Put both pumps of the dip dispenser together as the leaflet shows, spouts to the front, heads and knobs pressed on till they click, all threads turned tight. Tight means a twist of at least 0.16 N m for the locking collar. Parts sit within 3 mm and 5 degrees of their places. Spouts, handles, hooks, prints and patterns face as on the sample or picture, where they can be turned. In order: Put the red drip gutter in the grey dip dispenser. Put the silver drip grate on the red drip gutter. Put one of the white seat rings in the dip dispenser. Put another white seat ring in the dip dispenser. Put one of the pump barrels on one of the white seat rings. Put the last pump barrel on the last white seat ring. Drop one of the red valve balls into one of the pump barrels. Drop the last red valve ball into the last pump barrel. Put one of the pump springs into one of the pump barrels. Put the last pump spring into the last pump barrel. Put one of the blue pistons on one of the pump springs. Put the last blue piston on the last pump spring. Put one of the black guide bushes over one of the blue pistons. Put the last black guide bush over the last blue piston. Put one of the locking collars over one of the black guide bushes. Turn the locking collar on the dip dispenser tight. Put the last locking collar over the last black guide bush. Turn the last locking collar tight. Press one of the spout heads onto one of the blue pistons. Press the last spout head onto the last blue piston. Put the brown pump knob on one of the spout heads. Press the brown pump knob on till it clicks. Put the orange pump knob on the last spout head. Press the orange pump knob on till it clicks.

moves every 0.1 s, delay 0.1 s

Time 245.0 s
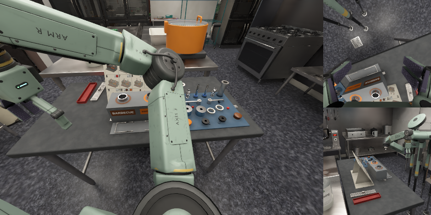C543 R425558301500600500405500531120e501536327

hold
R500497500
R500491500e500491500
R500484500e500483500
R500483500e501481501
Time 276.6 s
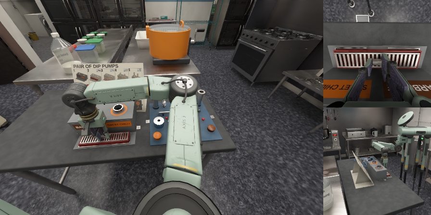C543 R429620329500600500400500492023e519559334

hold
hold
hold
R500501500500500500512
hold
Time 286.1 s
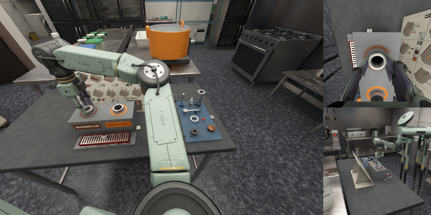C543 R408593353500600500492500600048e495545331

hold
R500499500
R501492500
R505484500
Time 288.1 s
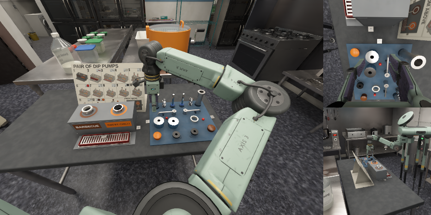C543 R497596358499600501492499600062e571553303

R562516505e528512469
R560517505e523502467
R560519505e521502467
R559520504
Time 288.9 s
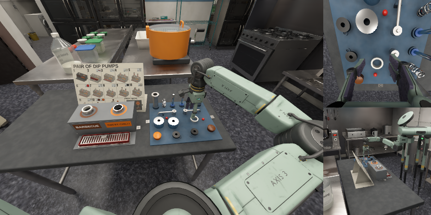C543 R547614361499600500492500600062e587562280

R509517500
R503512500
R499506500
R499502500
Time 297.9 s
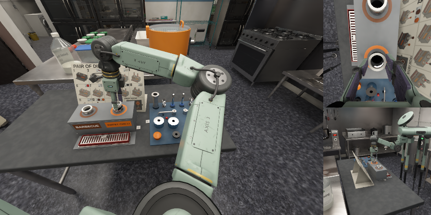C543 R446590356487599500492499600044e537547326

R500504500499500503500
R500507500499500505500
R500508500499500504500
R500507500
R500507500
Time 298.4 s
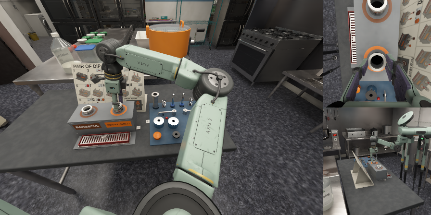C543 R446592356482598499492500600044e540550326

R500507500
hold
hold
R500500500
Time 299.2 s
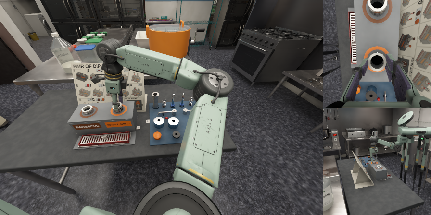C543 R446590356482598499492500600044e539549325

hold
R500499500
hold
hold
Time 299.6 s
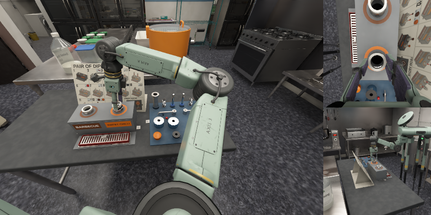C543 R446590356482598499492500600044e539549325

hold
R501503501500500502500
R502506501500500503500
R502508500499500503500
R500508500
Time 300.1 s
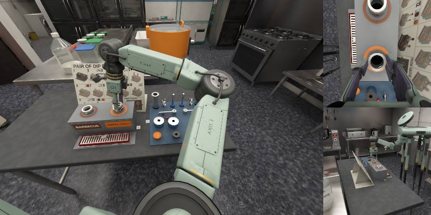C543 R446592356479598498492500600044e542551325

R500507500500500500500
R500508500
hold
hold
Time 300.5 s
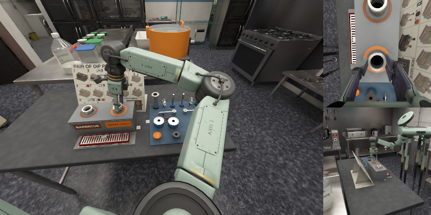C543 R446593356479598499492500600045e542552325

hold
hold
R501501500
R501497500
R501492500
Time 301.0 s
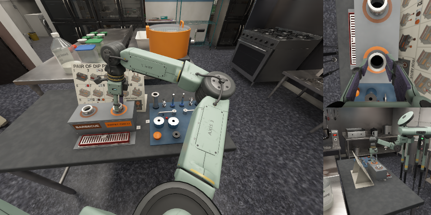C543 R446592356479598498492500600044e542552325

R501489500
R500493500
hold
hold
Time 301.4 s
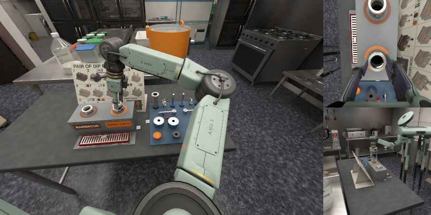C543 R446590356479598499492500600044e541550325

hold
R499503500
R499506500
R499506499
R499504500
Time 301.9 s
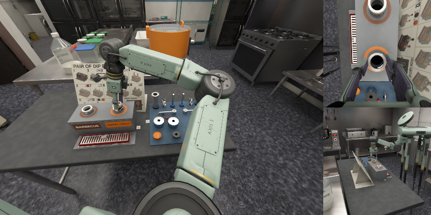C543 R446591356479598498492500600044e541551325

R499502500
R498502500
R499502500
R499502500
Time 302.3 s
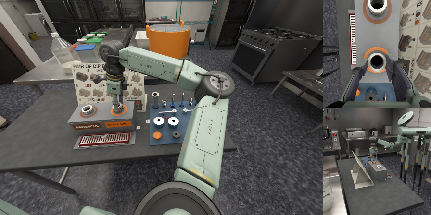C543 R446592356479598499492500600044e541551325

R500503500
R500503500
R500503500
R499503500
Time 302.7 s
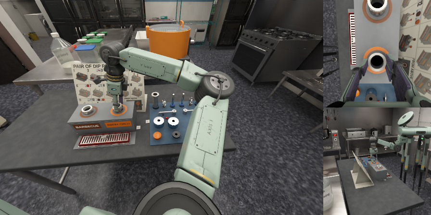C543 R446593356479598499492500600044e541552325

hold
hold
R499502500
R500501500500500500513
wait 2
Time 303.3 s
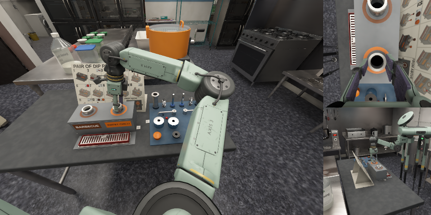C543 R446593356479598499492500600051e542552325

hold
hold
hold
R500491500
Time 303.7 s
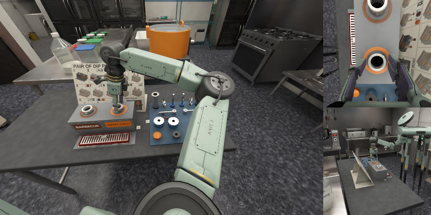C543 R446593356479598499492500600058e542552325

R502482502500500499503
R513472510500500498500
R526468520500500496500
R537471529500500495500
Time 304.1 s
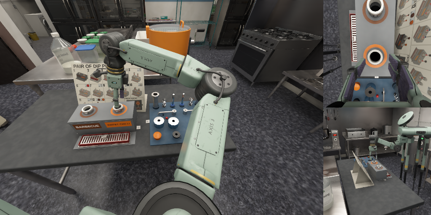C543 R453581362483598499492500600061e541547324

R544477534500500494500
R548484537501500493500
R550491538501500493500
R549501538501500493500
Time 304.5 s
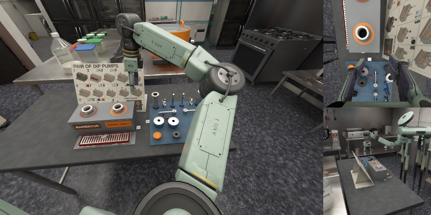C543 R474575377491600499492500600061e543543321

R549512538501500493500
R541527531501500494500
R533538525501500494500
R520539515
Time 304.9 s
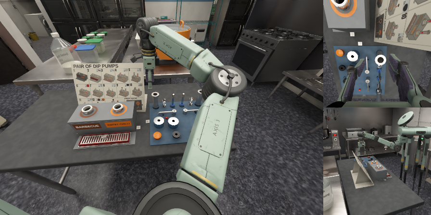C543 R489585388499600499492501600061e546548322

R508532507
R501521502
R500514500
R500507500
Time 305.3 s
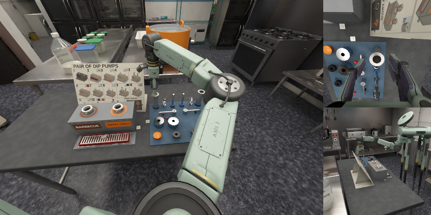C543 R491595390500600500491500600061e548552322

hold
hold
R501505499
R502511499
R502513500
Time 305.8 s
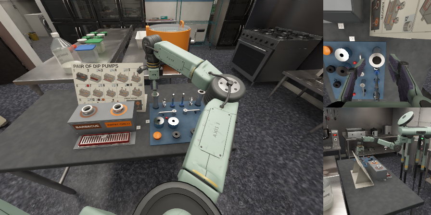C543 R491597390500600500492500600061e549553322

R501510500500500500475
R500506500
hold
hold
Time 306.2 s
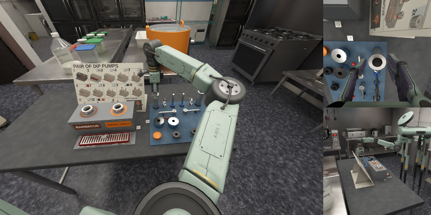C543 R491601390500600500492500600046e550555322

hold
hold
hold
hold
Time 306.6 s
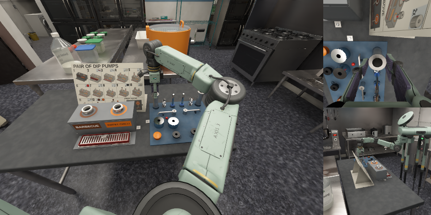C543 R491601390500600500492500600044e550555322

R500499500
R500491500
R499479499
R494462497
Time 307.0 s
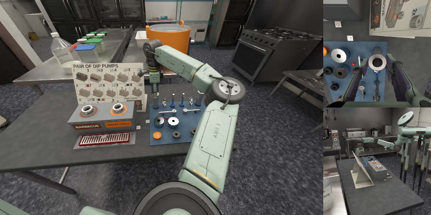C543 R491597389500600500491500600043e549553322

R488448494
R477444489
R466448485
R458456481
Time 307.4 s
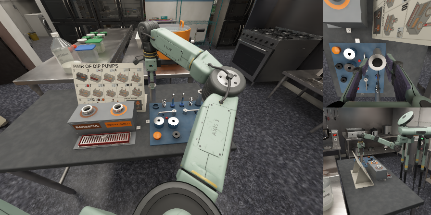C543 R485578386500600500492500600043e540542322

R453462479
R449468477
R446473476
R445478475
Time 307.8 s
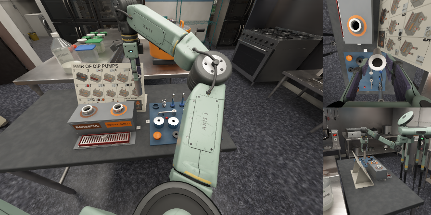C543 R461561376500600500492500600043e526534323

R445483475
R444486474
R442490473
R442494474
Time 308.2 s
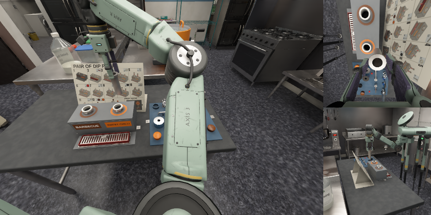C543 R437555365501600500492500600043e508530324

R441498473
R444504474
R449510476
R464516484
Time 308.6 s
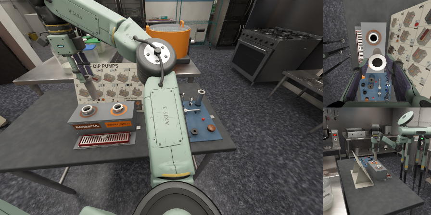C543 R413557355501600500492500600043e490530322

R480518492
R493516497
R498512499
R500506500
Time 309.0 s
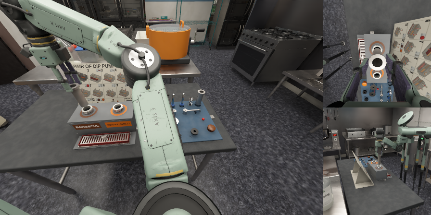C543 R408563352500600500492500600043e488533324

hold
hold
hold
hold
R500503501
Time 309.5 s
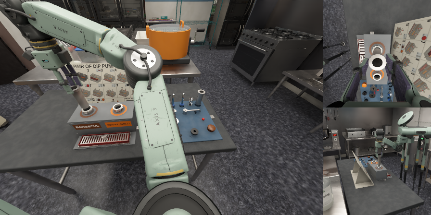C543 R408564352500600500491500600043e488533324

R500507501
R500509501
R500507500
R500505500
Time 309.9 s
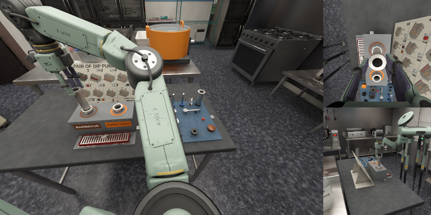C543 R408567353500600500491500600043e489534325

R500505500
hold
hold
hold
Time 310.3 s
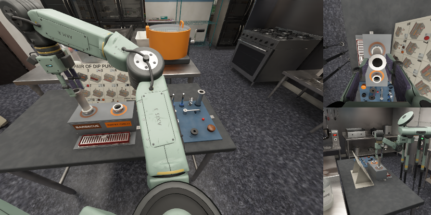C543 R408568353500600500492500600043e489535325

R500498500
R500494500
R500489500
R500488499
R500493499
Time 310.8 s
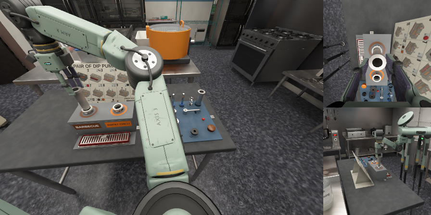C543 R408564353500600500492500600043e488533324

R500498500
hold
hold
R500503500
R500507500
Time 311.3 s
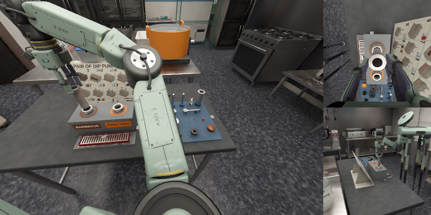C543 R408564353500600500491500600043e488533324

R501508501
R501507500
R500506500
R499505500
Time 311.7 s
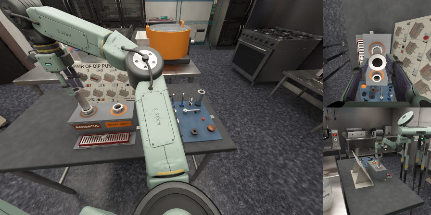C543 R408567353500600500491500600043e489535325

hold
hold
hold
R500500499
R500501499
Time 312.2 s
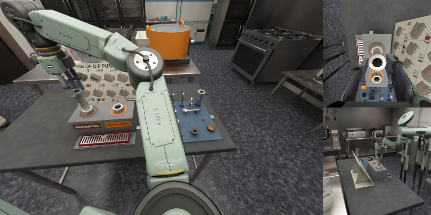C543 R408568353500600500492500600043e489535325

R500506500
R500512500
R500519500
R501524500
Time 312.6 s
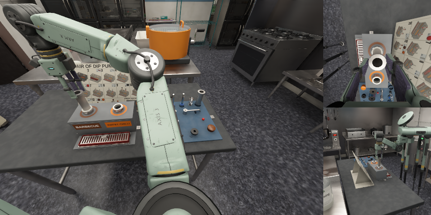C543 R408573353500600500491500600043e491537326

R501526500
R500526500
R500525500
R500524500
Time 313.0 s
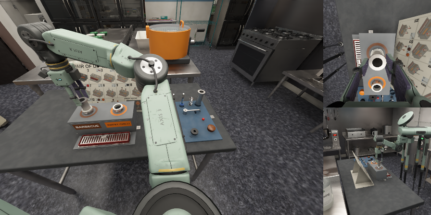C543 R408583353500600500491500600043e493542329

R500519499
R500513499
R500509500
R500507500500500500513
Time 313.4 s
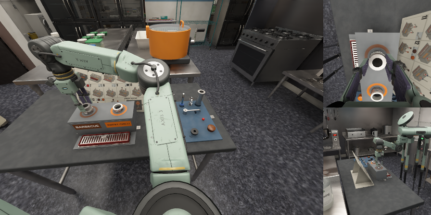C543 R408591353500600500492500600043e494544330

hold
hold
hold
hold
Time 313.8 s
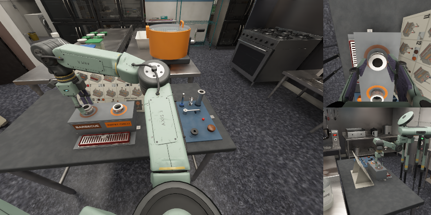C543 R408592353500600500492500600057e494545331

hold
R500492500
R504483501
R518477505
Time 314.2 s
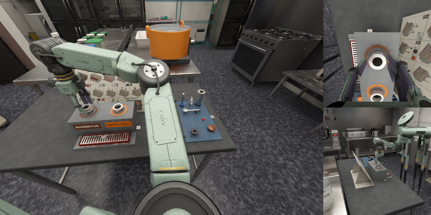C543 R409587353500600500491500600057e495543330

R535478511500500500504
R549482515
R557486517
R560491517
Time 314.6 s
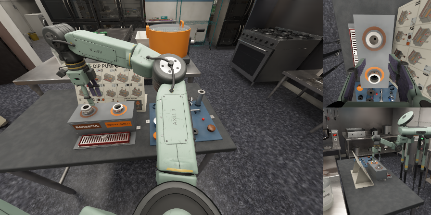C543 R427581358500600500491500600061e510540329

R563493518
R562496518
R562497519
R562498519
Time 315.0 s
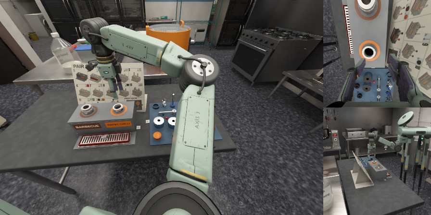C543 R453578365500600500492500600061e531540325

R562500518
R562500518
R561501518
R562502518
